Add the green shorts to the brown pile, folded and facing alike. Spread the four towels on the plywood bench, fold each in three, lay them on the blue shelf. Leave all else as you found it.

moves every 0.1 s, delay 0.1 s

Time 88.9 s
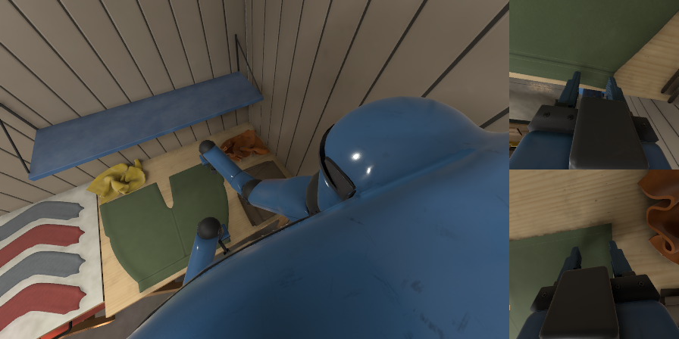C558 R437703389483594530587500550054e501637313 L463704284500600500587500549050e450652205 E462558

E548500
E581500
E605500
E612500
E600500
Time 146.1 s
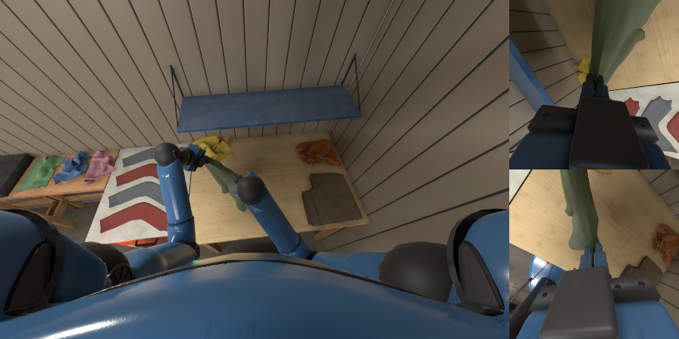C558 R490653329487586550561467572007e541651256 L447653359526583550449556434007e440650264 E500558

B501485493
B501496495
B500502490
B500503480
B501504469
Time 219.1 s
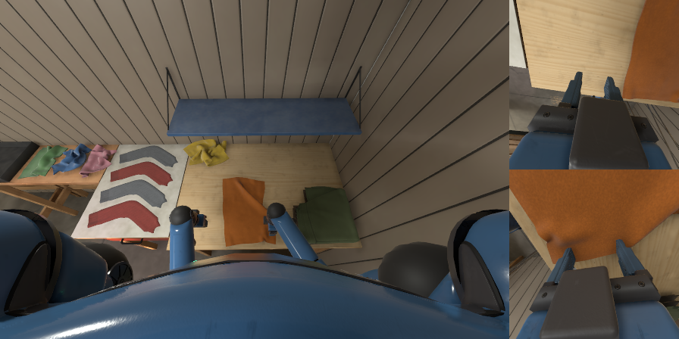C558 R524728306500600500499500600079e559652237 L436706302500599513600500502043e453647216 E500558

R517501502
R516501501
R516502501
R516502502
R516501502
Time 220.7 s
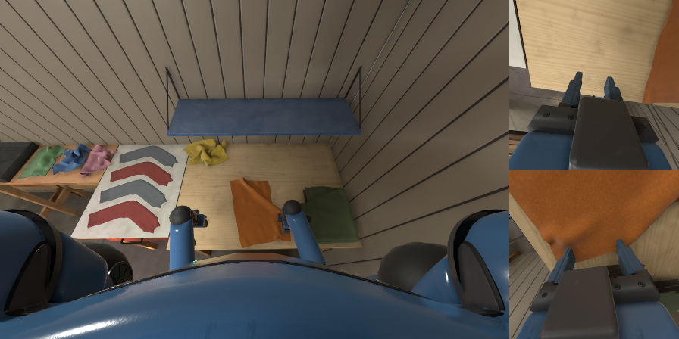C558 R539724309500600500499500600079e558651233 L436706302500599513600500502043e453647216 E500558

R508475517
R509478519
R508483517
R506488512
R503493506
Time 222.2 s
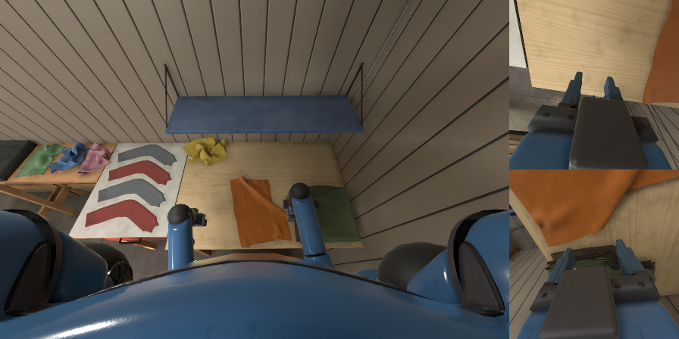C558 R544706319500600500499500600079e555653240 L436700302500599514600500502043e453648216 E500558

Re500518503 Le499518502
R500500500e500517503 L500500500e499517502
Re500514503 Le499515502
R500501500e500510503 Le500511502
Re500506502 L500501500
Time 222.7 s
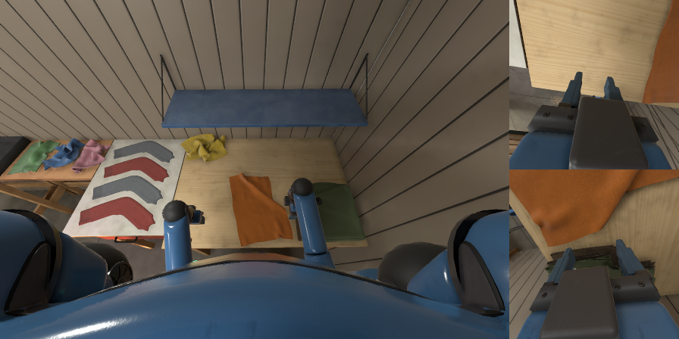C558 R544696319500600500499500600079e555652241 L436691302500599514600500502043e452648217 E500558

L500501500
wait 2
L500500500
hold
R499500501500501500500
R497500505500505500500
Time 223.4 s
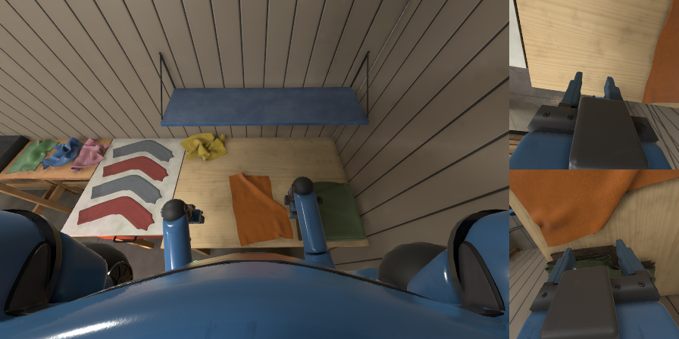C558 R544696319500600500499500600079e555652241 L436691302500599513600500502043e452648218 E500558

R495500509501509501495
R492501513501513501500
R491501516501515501491
R491501516502516501500
R491500517502517501493
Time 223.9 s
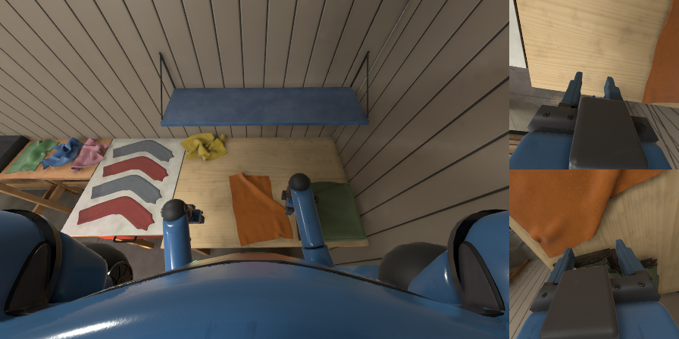C558 R540697325499600502521498598070e554652247 L436691302500599513600500502043e452648218 E500558

R491500516502516501500
R491500516502516501496
R491501516502516502500
R491501516502516502496
R491501516502516501500
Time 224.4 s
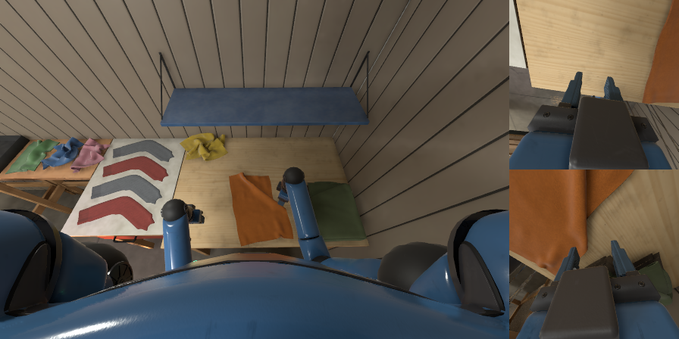C558 R535697334498600506550496586057e553652254 L436691302500599513600500502043e452648218 E500558

R491501517502516501496
R490501517501516501500
R490501517501516502496
R491501517502516502500
R491502516502516501496
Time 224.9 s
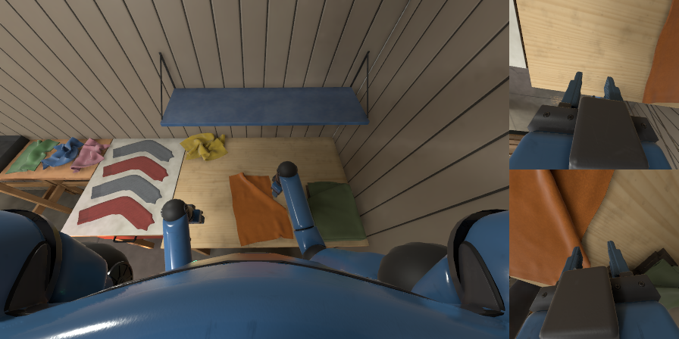C558 R529698344498600509577496564049e550651262 L436691302500599513600500502043e452648218 E500558

R490502517502516501500
R490503517502516501496
R490503518502516501500
R489504518501516502496
R488505519501516502500
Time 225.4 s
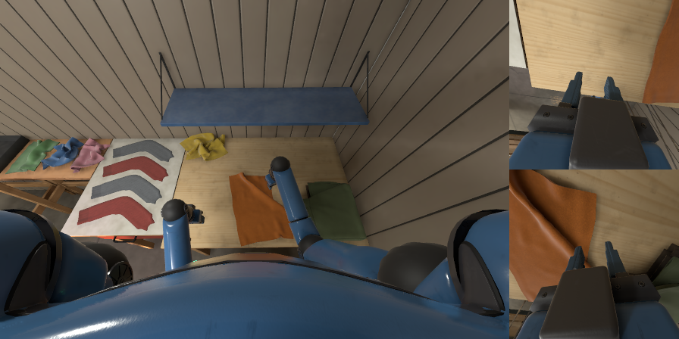C558 R524700353499599513592495540037e547649271 L436691302500599513600500502043e452648218 E500558

R487507521501516502496
R485509522501516502500
R484512522500515502497
R485516522500515502500
R488517518501512502500
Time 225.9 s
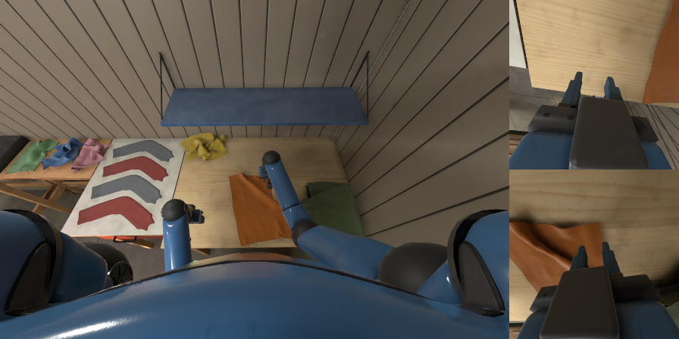C558 R515706366500599513600499507030e541643283 L436691302500599513600500502043e452648218 E500558

R494516510501506501500
R498512503
hold
R500500500
hold
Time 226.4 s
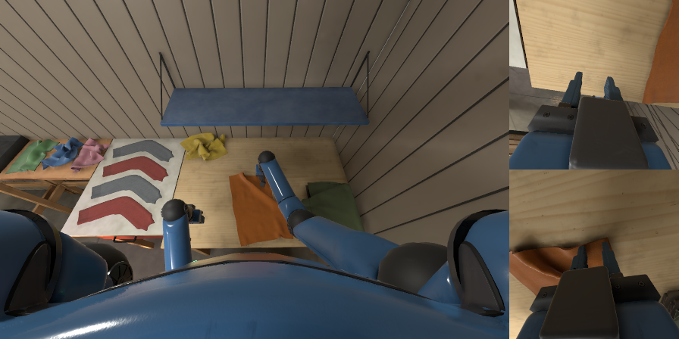C558 R513712369500599514600500502030e540642286 L436691302500599513600500502043e452648218 E500558

hold
R500501500
hold
hold
R500500500
R502501502
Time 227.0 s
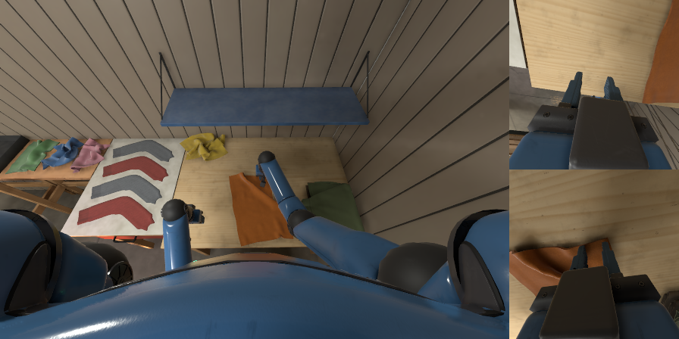C558 R513712369500599514600500502030e540642286 L436691302500599513600500502043e452648218 E500558

R505501507
R508500510
R510500511
R510500512
R509500512
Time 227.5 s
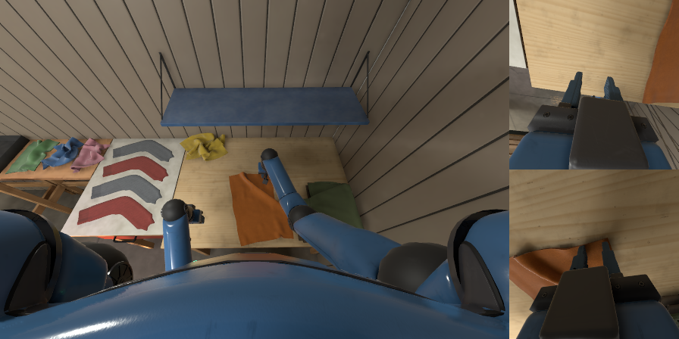C558 R517712374500599514600500502030e541639291 L436691302500599513600500502043e452648218 E500558

R509500511
R509500511
R509500511
R509500511
R509500512
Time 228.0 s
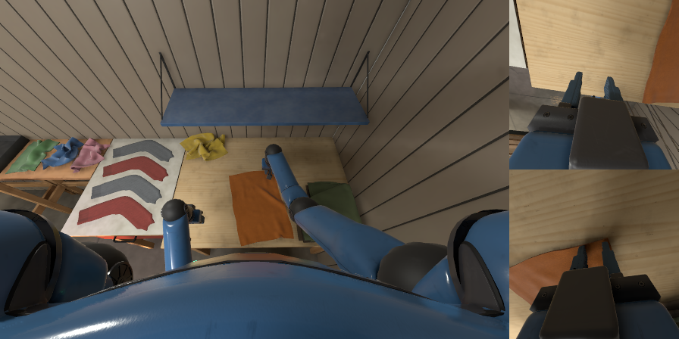C558 R522712380500599514600500502030e542636297 L436691302500599513600500502043e453648218 E500558

R509500512
R507500509
R503500504
hold
hold
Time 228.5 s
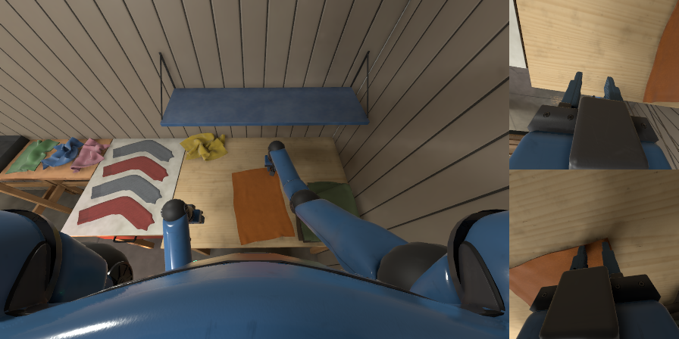C558 R525712384500599514600500502030e542633301 L436691302500599513600500502043e452648218 E500558

R501494499501501500500
R503486497502501500500
R510482493503500500500
R517481488504500500500
R523483486504500500500
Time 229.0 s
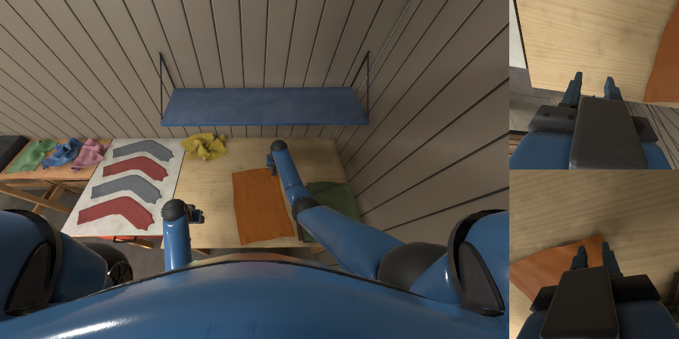C558 R529705381500598518600500501030e545639292 L436691302500599513600500502043e453648218 E500558

R526485485503500500500
R526487485502500500500
R526488485502500500500
R526489485503500500500
R525489485503500500500
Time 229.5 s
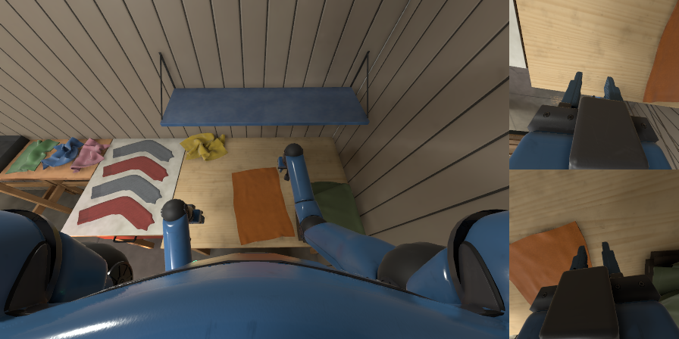C558 R545697372499597525600500501030e551646279 L436691302500599513600500502043e452648218 E500558

R520491488
R515493491501501500500
hold
R502499499
hold
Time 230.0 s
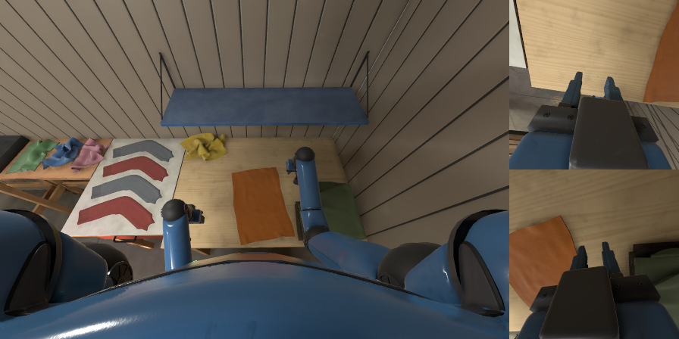C558 R550694369499597526600501501030e553648274 L436691302500599513600500502043e452648218 E500558

hold
R499500496500496499500 L503500499500503500500
R498500492500492498500 L506500498500506501500
R498500488499488498500 L509501498500510502500
R497500486499485498500 L511501497500512502500
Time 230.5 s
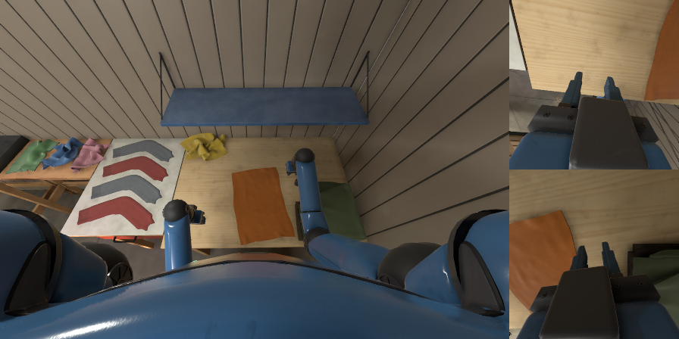C558 R549694366499597525599498512030e553649272 L438691302499599513600502493043e451647216 E500558

R497501485499484497500 L512501497500513501500
R497501484499484497500 L513502497500513501500
R497500484499484497500 L513502497499513502500
R497500484499484497500 L513501496499513502497
R497501484499484497500 L512501497500513501500
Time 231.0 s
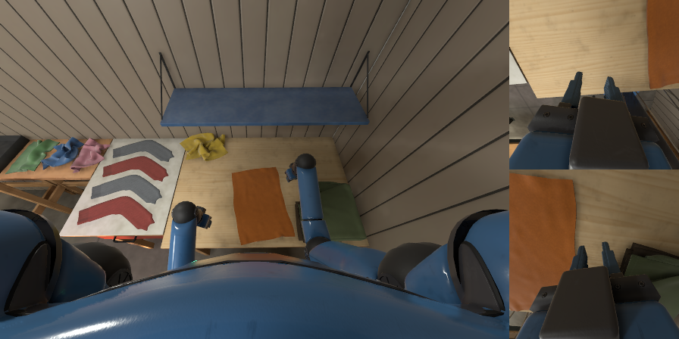C558 R548695357496597523591493542030e554650265 L445692300499599512595505468043e447647214 E500558

R497500484499484497500 L512501497500514501500
R497500484499484497500 L513502497500514501500
R497500484499484497503 L513502496499513501500
R497501484499484497500 L512501496499513502500
R497501484499484497500 L512501497500513502500
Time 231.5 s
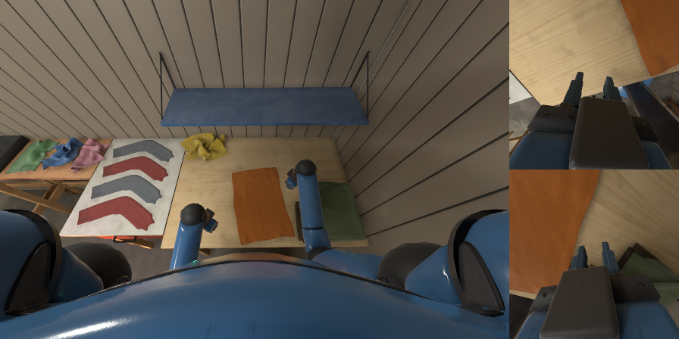C558 R546695348496598520573489568030e554652258 L452693298499599512583507445040e442646213 E500558

R497500484499484497500 L513501497500513501500
R497500484499484497500 L513502497499513501497
R497501483499484497500 L513502496499513501500
R498501483498484498500 L513502496500513501500
R498501482498484498500 L513502496500513502500
